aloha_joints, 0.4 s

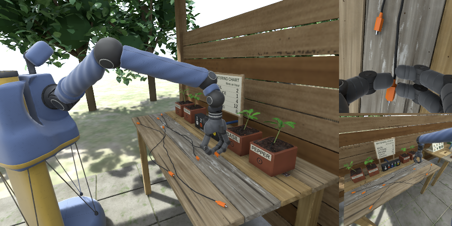R joints 29 120 -69 72 -62 36 95, 166 -1117 68, 0 1 -100, 78 -63 -1, 2, tips 0 -15 158, 15 9 159, -15 11 160. Torso joints 547. Base. Camera -627 -1304 524, 85 44 -29, 44 -89 -7
[0.503, 2.091, -1.210, 1.256, -1.088, 0.622, 1.666, 0.02, 0.000, -0.015, 0.158, 0.015, 0.009, 0.159, -0.015, 0.011, 0.160, 0.547, 0.000, 0.000, 0.000]

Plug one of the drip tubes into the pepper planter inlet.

[0.388, 2.099, -1.210, 1.189, -1.013, 0.724, 1.358, 0.00, 0.000, -0.012, 0.157, 0.015, 0.008, 0.159, -0.015, 0.008, 0.159, 0.547, 0.000, 0.000, 0.000]
